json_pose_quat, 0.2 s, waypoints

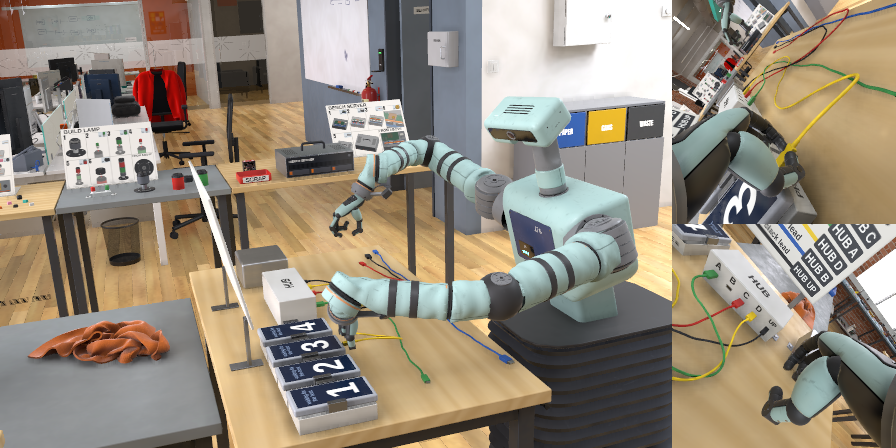R 497 -329 131, 0 0 -100, 100 0 0, 15, tips 14 20 91, 14 59 92, 5 37 62. L 636 107 34, -2 -11 -99, 15 98 -11, 0, tips 19 -30 90, 16 -48 92, 5 -38 53. Base. Camera 1011 1408 696, -26 -93 -28, -96 28 -5
{"right": {"position": [0.497, -0.329, 0.131], "rotation": [0.001, -0.707, -0.708, 0.000], "gripper": 0.015, "thumb": [0.014, 0.020, 0.091], "index": [0.014, 0.059, 0.092], "middle": [0.005, 0.037, 0.062]}, "left": {"position": [0.636, 0.107, 0.034], "rotation": [0.007, -0.078, -0.995, 0.055], "gripper": 0.000, "thumb": [0.019, -0.030, 0.090], "index": [0.016, -0.048, 0.092], "middle": [0.005, -0.038, 0.053]}, "base": [0.000, 0.000, 0.000]}

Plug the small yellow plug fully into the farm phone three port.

{"right": {"position": [0.499, -0.329, 0.131], "rotation": [0.001, -0.707, -0.708, 0.001], "thumb": [0.014, 0.021, 0.091], "index": [0.014, 0.059, 0.091]}, "left": {"position": [0.641, 0.109, 0.033], "rotation": [0.009, -0.077, -0.996, 0.054], "thumb": [0.017, -0.046, 0.081], "index": [0.020, -0.030, 0.078]}}
